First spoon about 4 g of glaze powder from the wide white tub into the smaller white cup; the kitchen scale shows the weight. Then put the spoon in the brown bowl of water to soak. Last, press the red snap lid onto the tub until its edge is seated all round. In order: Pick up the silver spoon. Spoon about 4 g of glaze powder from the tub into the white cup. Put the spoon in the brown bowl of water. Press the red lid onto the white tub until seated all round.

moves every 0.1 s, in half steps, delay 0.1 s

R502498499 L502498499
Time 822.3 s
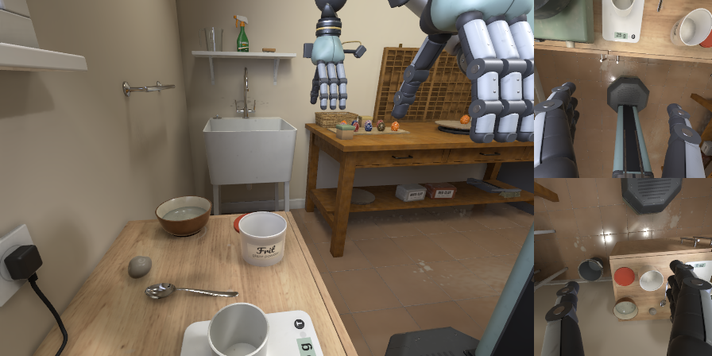C522 R533513418500600500514500401126t500425645i523574647m500574647r477574647e590427467 L547511321501600499487501599126t500576645i523426647m500426647r477426647e598424267

Ri500503499r500503499
Ri500511495r500511495
Ri500517491r500517491 L504500498
R504498498i500520489r500520489
hold
Ri500513491r500513491
hold
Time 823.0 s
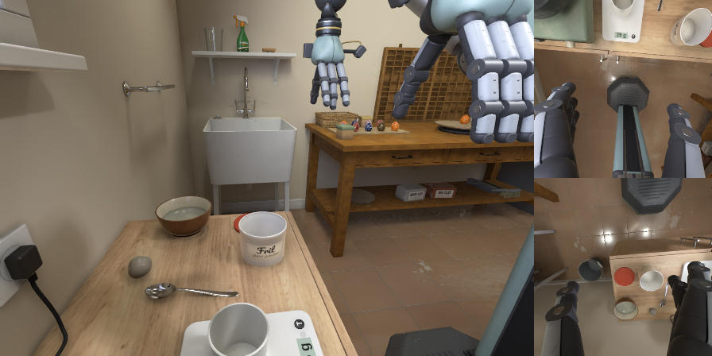C522 R533513418500600500514500401126t500424645i523596635m500574647r477596635e590427467 L547511321501600499487501599126t500576645i523426647m500426647r477426647e598424267

hold
Ri500504496r500504496
R503498501
R502496506501502502500i500504497r500504497
R499494513499504503500
R498492522497508503500
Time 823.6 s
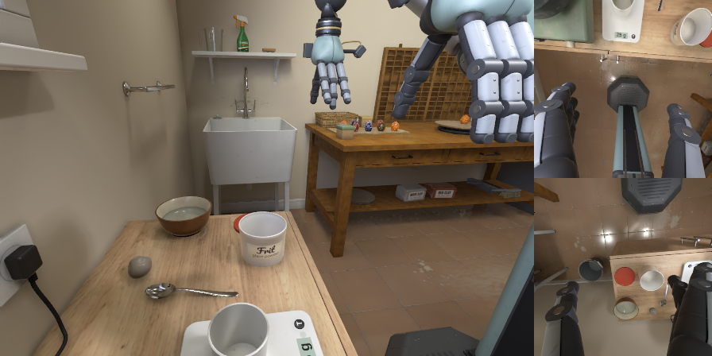C522 R533512419499600500513500401126t500424645i523601631m500574647r477601631e591428468 L547511321501600500487501599126t500576645i523426647m500426647r477426647e598424267

R497490534498510505500i500501499r500501499e520500518
R497488545499512507500e527500523
R499488550497516508500e532506530
R499490556495518509500e537510537
R500490563493518509500e540514540
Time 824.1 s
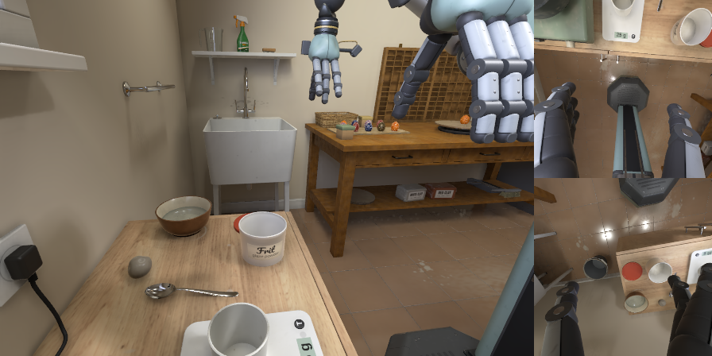C522 R532510430493600497501497400126t500424645i523602629m500574647r477602629e599429476 L547511321501600500487501599126t500576645i523426647m500426647r477426647e598424267

R503492566493520509500e544520543 L502498499
R506500567491522510500e544528544
R509506563489522509500e545534546
R511510558488522507500e545542546
R513518553486522508500e542550545
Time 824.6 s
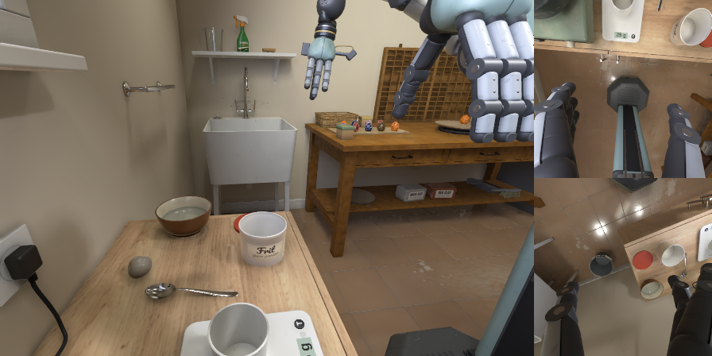C522 R533510449483598490482487402126t500424645i523602629m500574647r477602629e613439490 L547511322501600500487501599126t500576645i523426647m500426647r477426647e598424267

R511526543483518507500e539558542
R511534532483516505500e531564539
R509542518483514505500e523572536
R505544502480512504500e517576532
R503548486479508502500
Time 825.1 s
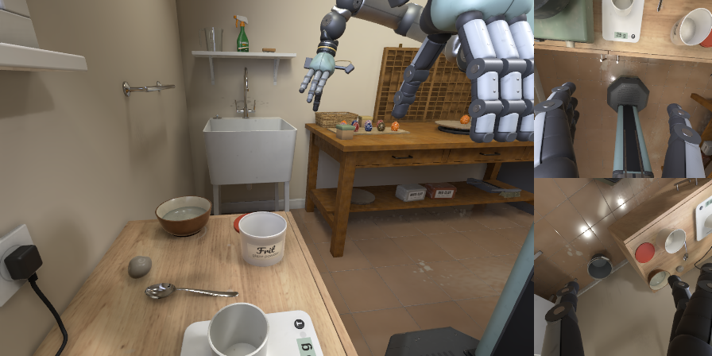C522 R535519458475594477468470410126t500424645i523602629m500574647r477602629e622458501 L547511322501600500487501599126t500576645i523426647m500426647r477426647e598424267

R499548470479504502500
R494548455482502503500e486584512
R491544441482498503500e474584504
R490538428484494502500
R487532417484490502500e456578492
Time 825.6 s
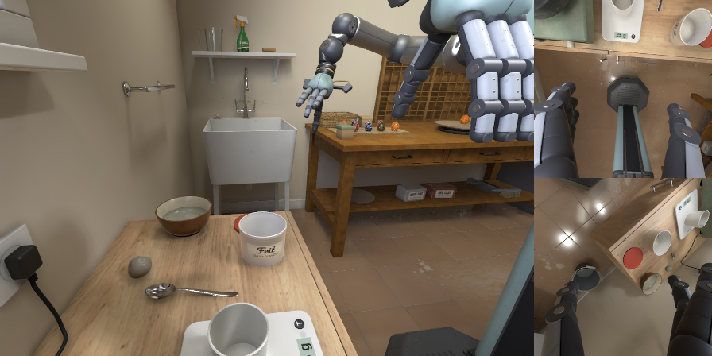C522 R532532446473587460468452418126t500424645i523602629m500574647r477602629e618480504 L547511322501600499487501599126t500576645i523426647m500426647r477426647e598424267

R489526409486488503500e447570487
R487518406489486505500e442556481
R490510402491484504500e440548475
R492504402493484505500e438538471
R496502406496484506500e439530469
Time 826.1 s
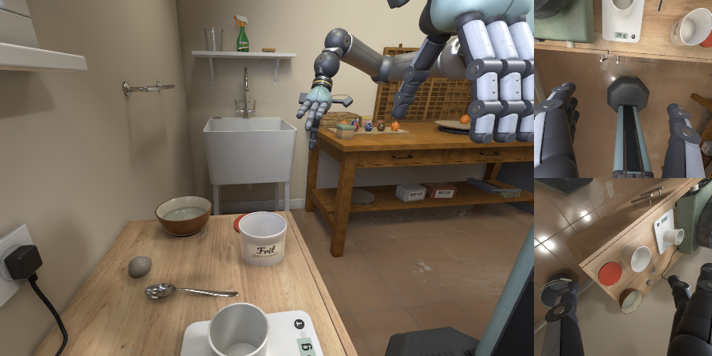C522 R528538421476582447479443421126t500424645i523602629m500574647r477602629e603494498 L547511321501600499487501599126t500576645i523426647m500426647r477426647e598424267

R498498412498484505500e441520468
R501494419498484505500e443512467
R501492424500484506500e445506466
R505492433502486506500e453502470
R507492443502488506500e461498473
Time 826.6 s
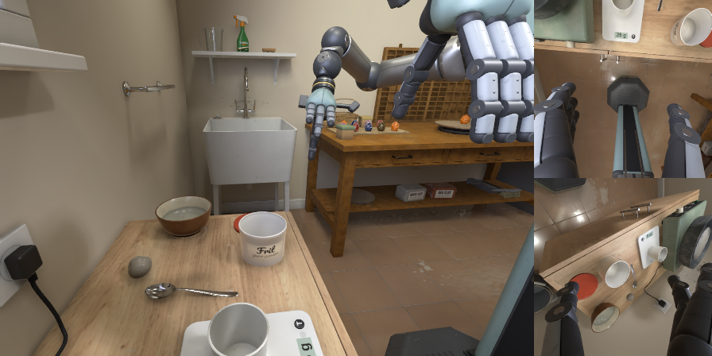C522 R527538399481580443495442419126t500424645i523602629m500574647r477602629e588497490 L547511321501600499487501599126t500576645i523426647m500426647r477426647e598424267

R506492452502490506500e466498475
R506492461502490504500e472496479
R506496472502492504500e478496483
R504496479e487498490
R504496488501498502500
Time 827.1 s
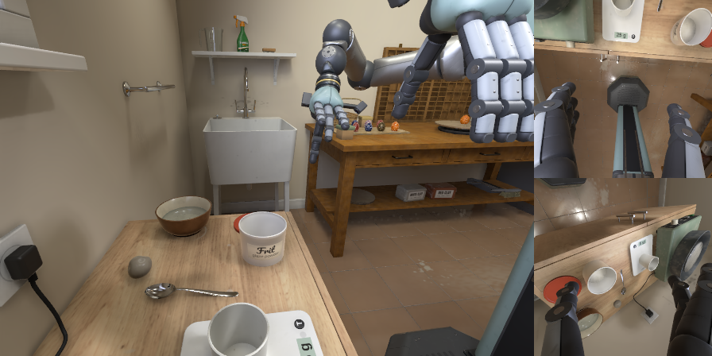C522 R527537388483581443504443418126t500424645i523602629m500574647r477602629e581496485 L547511321501600499487501599126t500576645i523426647m500426647r477426647e598424267

hold
hold
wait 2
R504498498
R506496498
hold
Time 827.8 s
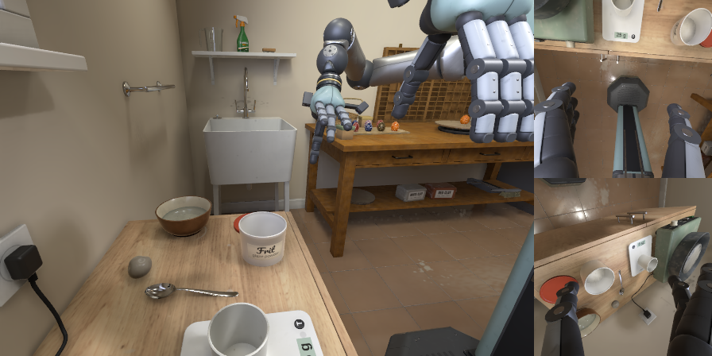C522 R528536387483581443505443418126t500424645i523602629m500574647r477602629e581496485 L547511321501600499487501599126t500576645i523426647m500426647r477426647e598424267

hold
hold
R490500491503500501500t500503500m500497500e484494487 L512498493
R476500479505500502500t500507500m500494500e471484477 L524498484
R460500467510500504500t500510500m500491500e453474459 L536500472
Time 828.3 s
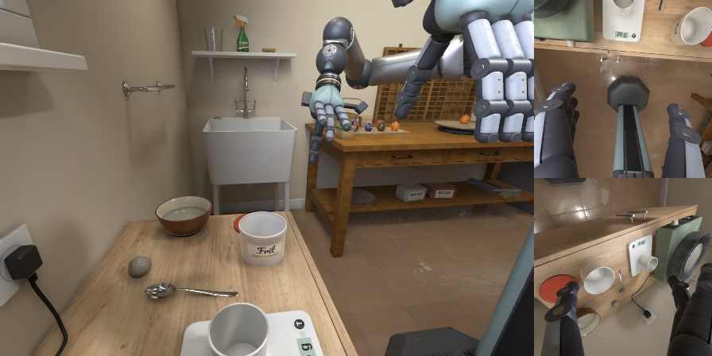C522 R525536385482581445505445417125t500427645i523602629m500571647r477602629e578494483 L549511320501600499487501599126t500576645i523426647m500426647r477426647e599424265

R445502456515502505500t500511500m500490500e439466441 L549500460
R428504445518502508500t500510500m500489500e429450423 L561500453e550496453
R417506439521502509500t500508500m500489500e430448408 L568498450e563490454
R411504437521504509500t500506499m500489499e432458392 L565498454e557496455
R413504436521504509500t500505499m500489499e440460386 L554500463e540504462
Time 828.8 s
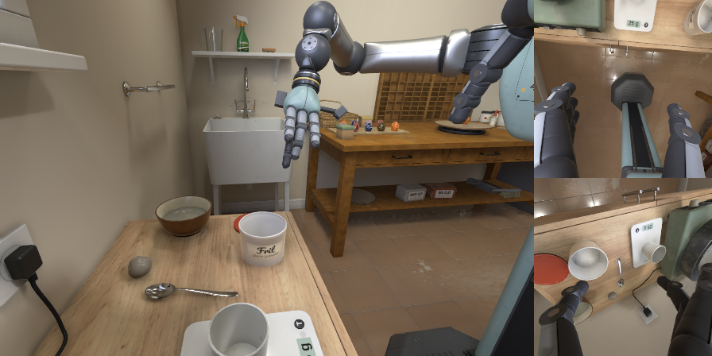C522 R504538371477588459506459409096t500441646i523602629m500555647r477602629e560482461 L565511308500600500487500599126t500576645i523426647m500426647r477426647e613423252

R411506437521502509500t500506499m500489499e450454378 L537500474
R409506438522502511500t500507500m500489496e458460368 L524498484
R412506439522504511500t500508500m500489491e471470361 L512498493
R415506440519504509500t500509500m500489487
R426506446516502508500t500509498m500489488
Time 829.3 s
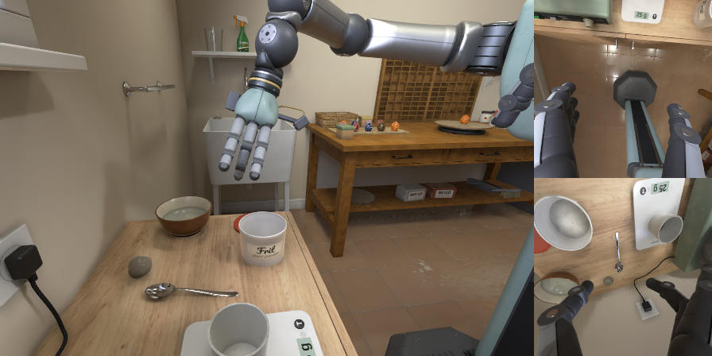C522 R479540355470593478506479402070t500449645i523602629m500537638r477602629e550472425 L570511304501600500487500599126t500576645i523426647m500426647r477426647e618424247

R440504453514502507500t500509494m500490492
R457502468511502506500t500509491m500489496
R475500480506500504500t500509489m500490499
R491500493t500510488m500495500
Rt500510491m500495500
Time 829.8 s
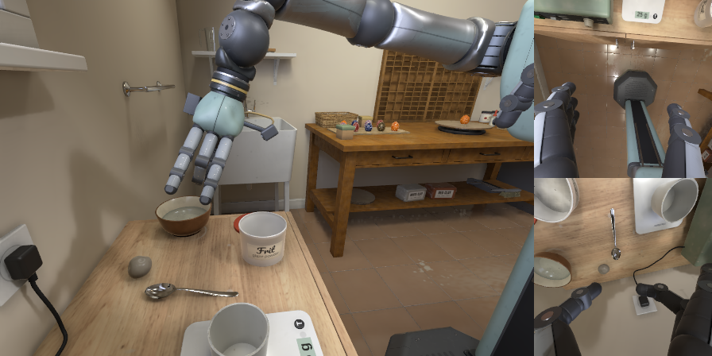C522 R468541347467593486506488401041t500464634i523602629m500522631r477602629e551472401 L570511304501600500487500599126t500576645i523426647m500426647r477426647e618424247

Rt500509495
R503500503t500507499m500498500
Rt500506500
Rt500507501
Rt500504499i500499501m500495498r500499501
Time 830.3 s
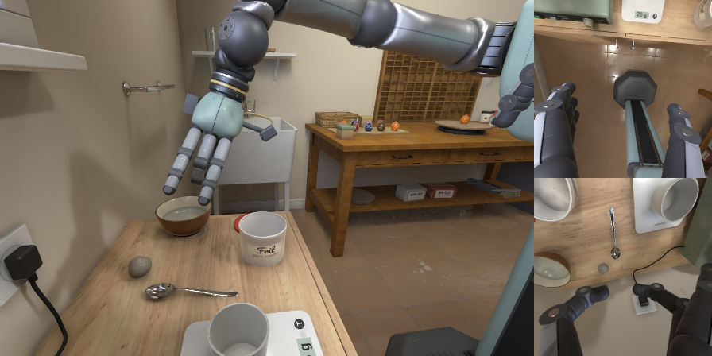C522 R468541347466593486506487401028t500474629i523602629m500520631r477602629e551472401 L570511304501600500487500599126t500576645i523426647m500426647r477426647e618424247

R504498505t500501500i500500499m500499500r500500499 L503498503
R505500507t500502500m500501500
Rt500503499i500499501m500497499r500499501 L503496503
Rt500502500i500501499m500502500r500501499
hold
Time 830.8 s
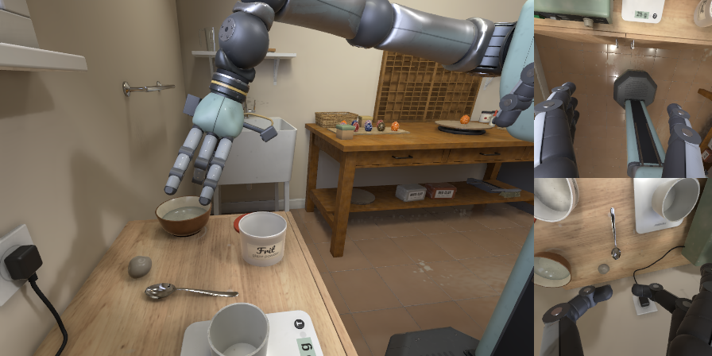C522 R468541348466593486506487401021t500478628i523602629m500518630r477602629e551472402 L570511304501600500487500599126t500576645i523426647m500426647r477426647e618424247

hold
R505500502m500501501 L502502504
R503510503e501514491 L502512504e494512500
R503526503e502530490 L503526501e496528500
R503540503e501544491 L503540501e496542500
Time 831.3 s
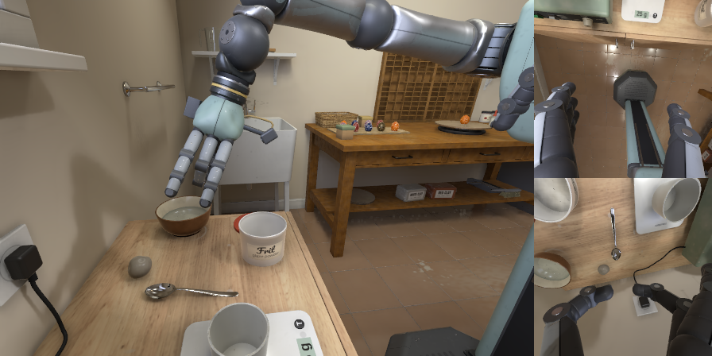C522 R468544348467593486506487401024t500478629i523602629m500520631r477602629e551475402 L570514304501600500487500599126t500576645i523426647m500426647r477426647e618427247

R503548501e501550493 L501548502e494546500
R503550503e501550493 L502550504e494546500
R503546503e501548493 L503546503e494546500
R503542503e501546493 L503542503e496544500
R505538502e501544493 L503538501e498542501
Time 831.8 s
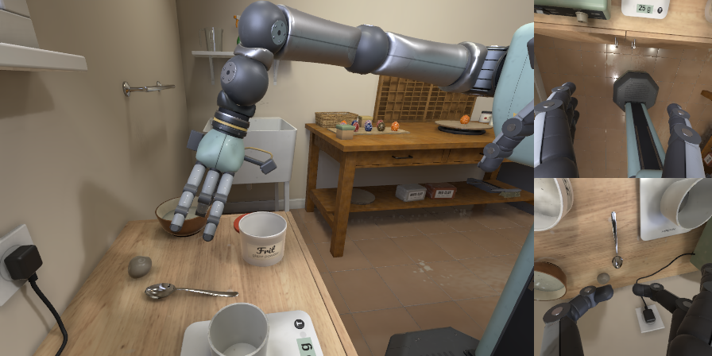C522 R468558348466593486506487401024t500478629i523602629m500520631r477602629e551487402 L570527304501600500487500599126t500576645i523426647m500426647r477426647e617440247

R505538502e501544493 L503540501e498542501
R503540503e501546493 L503542501e496544502
R503542503e501546491 L502542504e496544502
R503542503e501546491 L502540504e496544502
R503538503e501544491 L501536502e498542501
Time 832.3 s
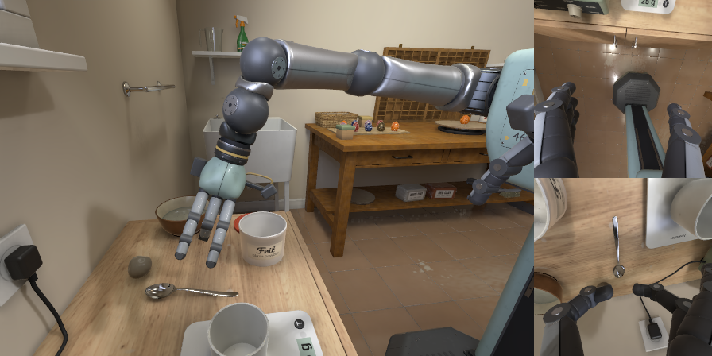C522 R468569348467593486506487401024t500478629i523602629m500520631r477602629e551499402 L570539304501600500487500599126t500576645i523426647m500426647r477426647e617451247

R503528503e502538490 L503528501e502538504
R503514501e502524490 L503516501e502524504
hold
hold
hold
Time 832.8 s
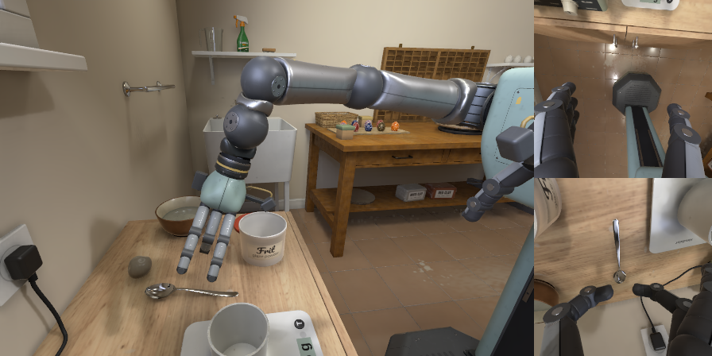C522 R468573348466593486506487401024t500478629i523602629m500520631r477602629e551504402 L570543304501600500487500599126t500576645i523426647m500426647r477426647e618457247

hold
R503500503
R503504501
R498514501501502502500
R495530498501504502500
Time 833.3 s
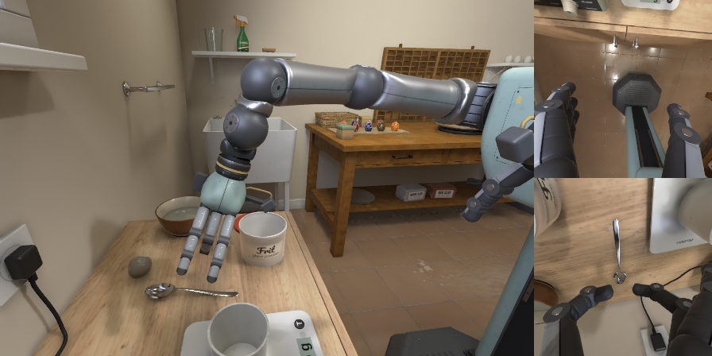C522 R468575348466593486506488401024t500478629i523602629m500520631r477602629e551505401 L570543304501600500487500599126t500576645i523426647m500426647r477426647e618457247

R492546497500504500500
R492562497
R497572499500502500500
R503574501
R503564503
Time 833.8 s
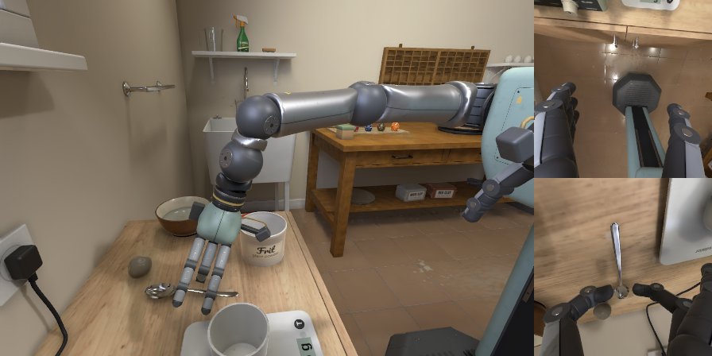C522 R466592346466593488503488401024t500478629i523602629m500520631r477602629e552515395 L570543304501600500487500599126t500576645i523426647m500426647r477426647e618457247

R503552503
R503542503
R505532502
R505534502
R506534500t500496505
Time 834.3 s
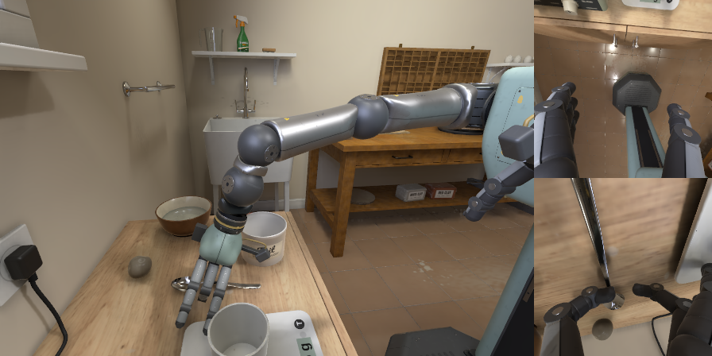C522 R465600347465593488503488401019t500483623i523602629m500520631r477602629e553521392 L571543304501600500487500599126t500576645i523426647m500426647r477426647e618457247

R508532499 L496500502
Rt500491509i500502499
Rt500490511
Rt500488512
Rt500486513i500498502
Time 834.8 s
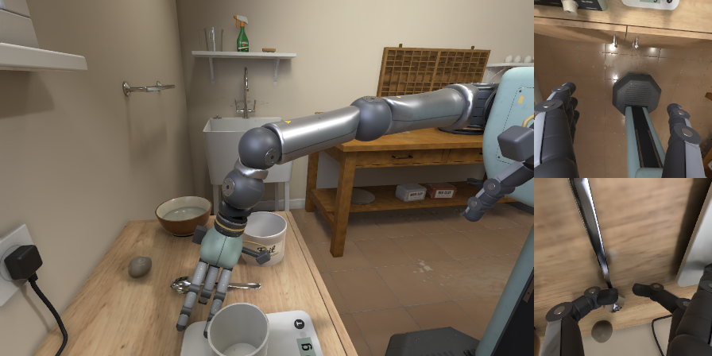C522 R466601347465593489503489401017t500485622i523605627m500520631r477602629e553521391 L571543304501600500487500599126t500576645i523426647m500426647r477426647e618457247

Rt500484514
Rt500483514
Rt500481514
R502526506t500480514
R502518506t500480514
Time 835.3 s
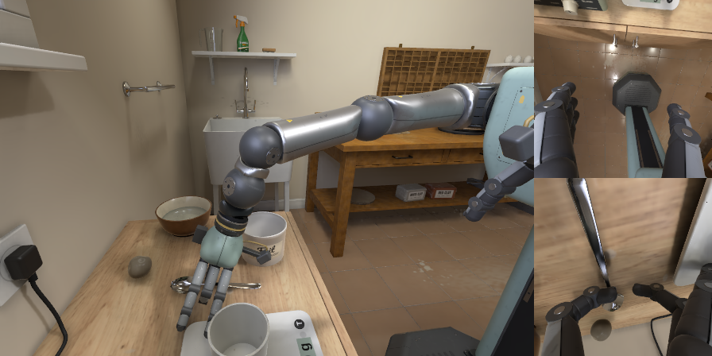C522 R466600346465593489503489401019t500483626i523603629m500520631r477602629e554521390 L571543304501600500487500599126t500576645i523426647m500426647r477426647e618457248

R503502507t500480513
R503482512t500481511
R509462511t500483508 L502498504
R521442513t500490504
R528428510t500506496
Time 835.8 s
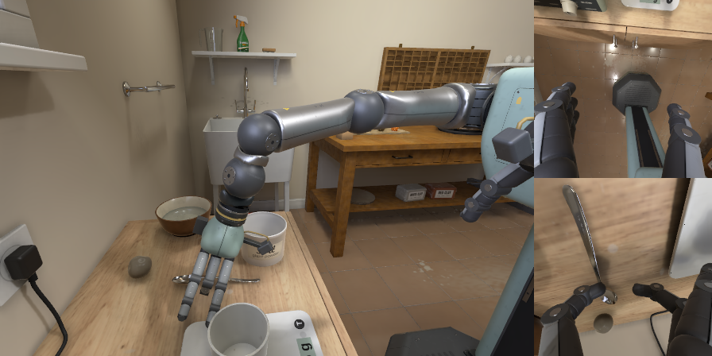C522 R468592348466593488503488401038t500464638i523603629m500520631r477602629e551515401 L570543304501600500487500599126t500576645i523426647m500426647r477426647e618457247

R530436509t500513492
R525454509t500514492 L503498501
R518470506
R510484504
hold
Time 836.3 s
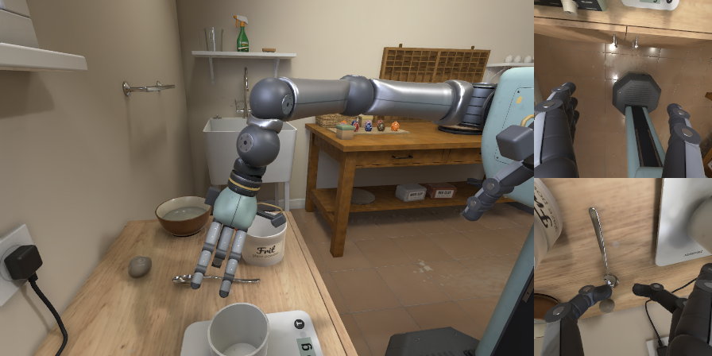C522 R473581349466593488503488401025t500477630i523603629m500520631r477602629e550509409 L570543304501600500487500599126t500576645i523426647m500426647r477426647e618457247

Rt500501499 L503500501
hold
hold
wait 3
R500498500
hold
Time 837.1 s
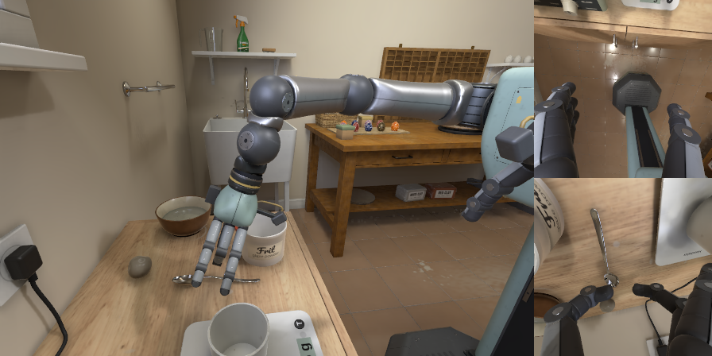C522 R473581349466593488503488401024t500478629i523603629m500520631r477602629e550509409 L570543304501600500487500599126t500576645i523426647m500426647r477426647e618457247

hold
hold
R505510507500498496500
R507526512501496491500
R512544519501492487500
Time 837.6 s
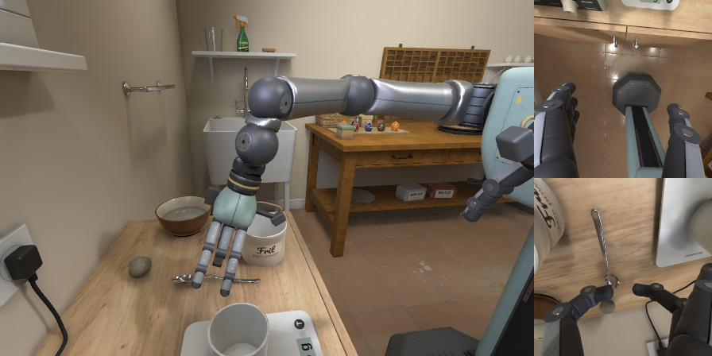C522 R473584350469594487504488401024t500478629i523603629m500520631r477602629e550510408 L570543304501600500487500599126t500576645i523426647m500426647r477426647e618457247

R514556524501488482500
R514560524501490480500
R511554521499492483500
R510546513500494489500
R507538506
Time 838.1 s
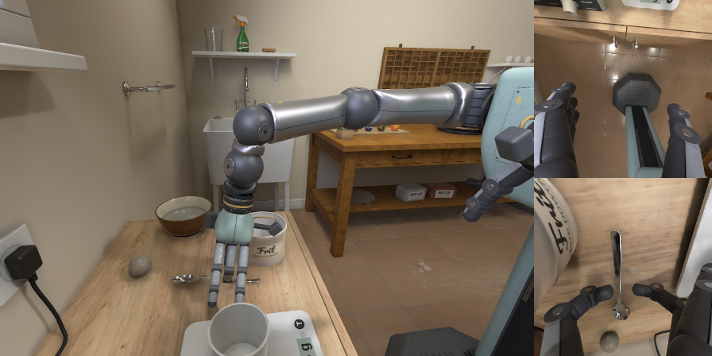C522 R476599355485598486511487401024t500478629i523603629m500520631r477602629e551518400 L570543304501600500487500599126t500576645i523426647m500426647r477426647e618457247

R506530504
R503524503
R503514503500500500500
hold
hold
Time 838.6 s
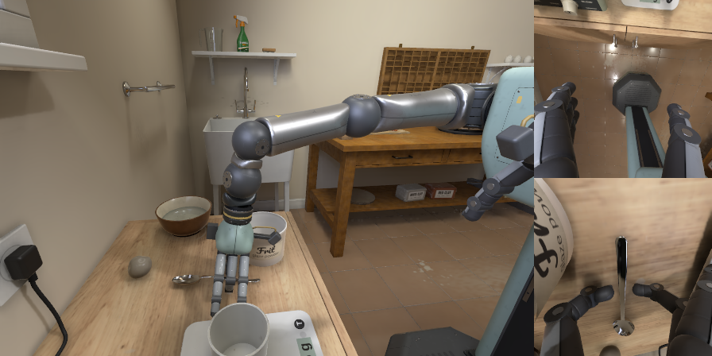C522 R476603355486598485511487402023t500479628i523605627m500520631r477602629e551520398 L570543304501600500487500599126t500576645i523426647m500426647r477426647e618457247

Rt500500501m500498500
Rt500503501m500495500
Rm500495500
Rt500503501m500495500
Rt500503501m500495500
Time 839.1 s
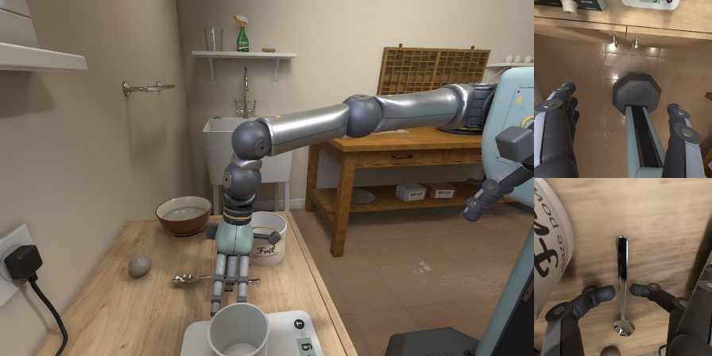C522 R476604355486598485511487402016t500482628i523605626m500515631r477602629e551520398 L570543304501600500487500599126t500576645i523426647m500426647r477426647e618457247

Rm500495500
Rt500503501m500495500
Rt500503501m500495500
Rt500503501m500495500
Rt500501501m500497500
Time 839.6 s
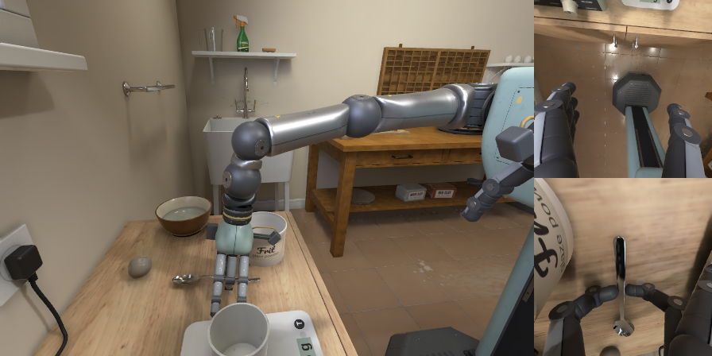C522 R476604355486598485511486402006t500485628i523605626m500509631r477602629e551520398 L570543304501600500487500599126t500576645i523426647m500426647r477426647e618457247

Rt500504498i500496504m500491494r500499501
Rt500509494i500493506m500483487r500497503
Rt500513491i500492507m500478482r500495504
Rm500479485r500494505
Rt500513492i500494505m500479485r500494505
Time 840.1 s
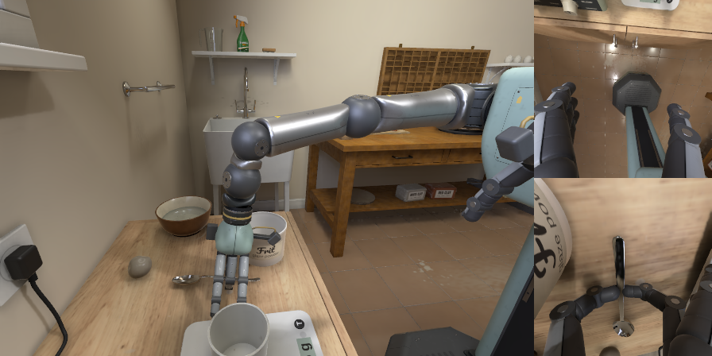C522 R476603355486598484511486402001t500487626i523604627m500506629r477598632e551520398 L570543304501600500487500599126t500576645i523426647m500426647r477426647e618457247

Rt500511495i500494505m500480487r500494505
Rt500508497i500494505m500486493r500493505
R506508504t500506498m500490495r500493504
R506502504t500504500m500493498r500493504
R506494504t500502501i500494505m500497500r500496502
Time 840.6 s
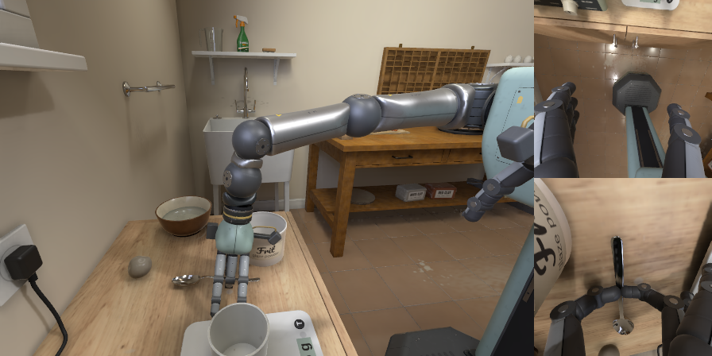C522 R476603355485598485511486402000t500488627i523603629m500504628r477589639e551520398 L570543304501600500487500599126t500576645i523426647m500426647r477426647e618457247

R504484505t500500501i500494505m500499501r500502499
R504472505i500494505m500499500r500505497
R505458502i500495504r500506497
R505444502i500495504e500468500
R505436502t500501499r500501500e501456502
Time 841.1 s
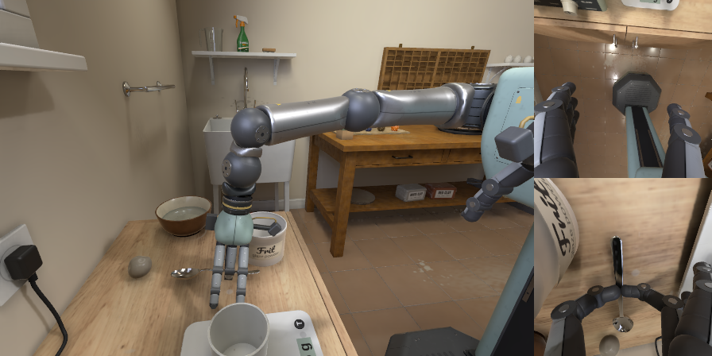C522 R476594355486598486511487401000t500488628i523595635m500504630r477593637e551515400 L570543304501600500487500599126t500576645i523426647m500426647r477426647e618457247

R503430503i500497502e503446501
R503434503m500500499r500499500e505452496
R503440503e506460493
R505456502e507468491
R505472502
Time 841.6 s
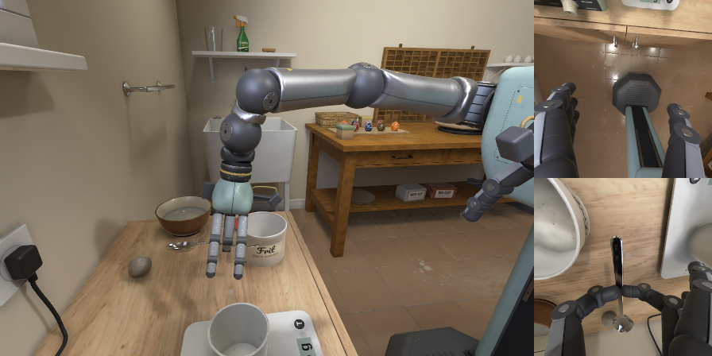C522 R476578355486598486511487401000t500488628i523592637m500505629r477592637e552502401 L570543304501600500487500599126t500576645i523426647m500426647r477426647e618457247

R503486503r500500501
hold
hold
Rm500499500r500502499
Rr500503497
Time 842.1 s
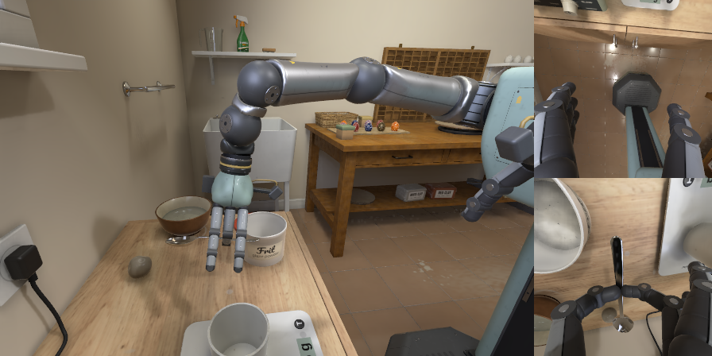C522 R476577355486598486511487401000t500488628i523592637m500505629r477593637e552501401 L570543304501600500487500599126t500576645i523426647m500426647r477426647e618457247

hold
hold
R507492501498506494500
R513486501494512490500e505494485
R520476501489518483500e505484491
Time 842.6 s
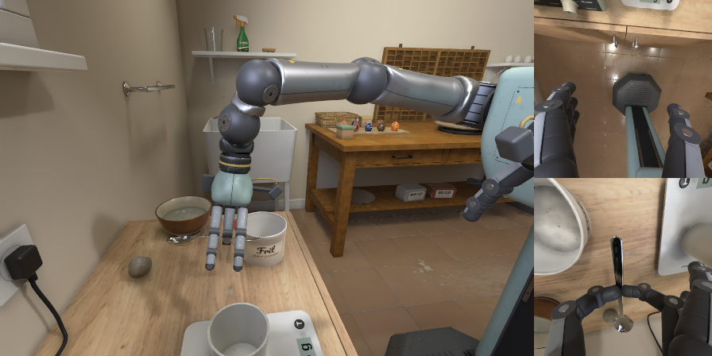C522 R477576354489598484506485401000t500488628i523592637m500505629r477591638e552500400 L570543304501600500487500599126t500576645i523426647m500426647r477426647e618457247

R526470505486524476500e506484489
R527466502485528474500e505492485
R526464505484530472500e503494492
R524466505483528470500e502496495
R522466506481528471500e502498504
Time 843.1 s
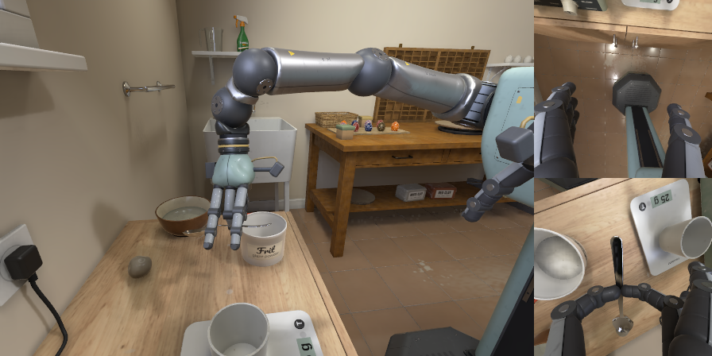C522 R483567355508595470476473407000t500488628i523592637m500505629r477591638e553496399 L570543304501600500487500599126t500576645i523426647m500426647r477426647e618457247

R524466505482528473500e496498517
R521468509484530472500e495500519
R520468511483530470500e494498528
R520468511483528470500e493498535
R518468512482528473500e496498543
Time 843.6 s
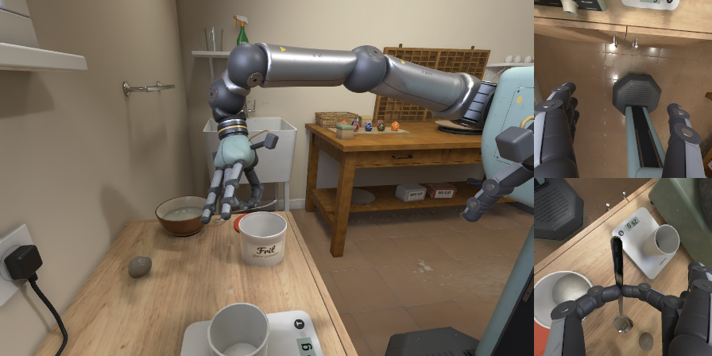C522 R488558356521585451444470423000t500488628i523592637m500505629r477591638e552494406 L570543304501600500487500599126t500576645i523426647m500426647r477426647e618457247

R515470511482528473500e494502548
R514470514483530470500e494504552
R515472515483530470500t500501499m500500501e495508562
R514472518484530472500e495514571
R516476517482528473500e502522577
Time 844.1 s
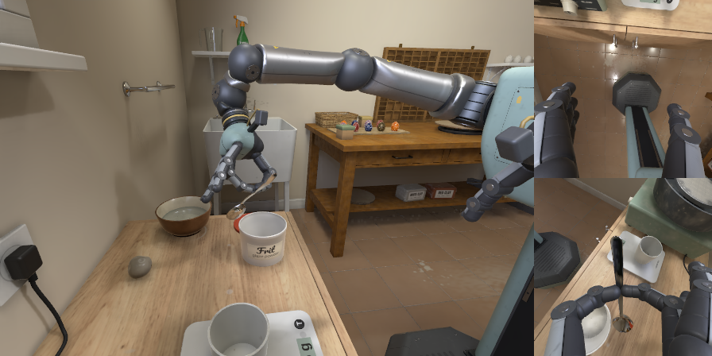C522 R491550359525569432418478447000t500488628i523592637m500505630r477591638e551495423 L570543304501600500487500599126t500576645i523426647m500426647r477426647e618457247

R514480518481528471500e502532584
R512488519481528471500t500502498e505546580
R512496519484528472500e506558578
R514504518485526474500
R510506513488520481500
